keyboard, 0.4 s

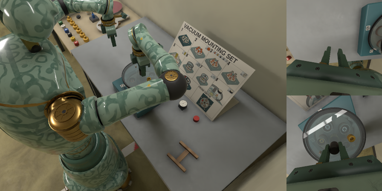R -45 685 638, 0 100 0, 34 0 -94, 28. L -202 678 855, 1 100 1, 26 1 -97, 23. Base. Camera 842, -5 81 58, 100 6 0

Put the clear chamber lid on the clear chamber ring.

R> z16
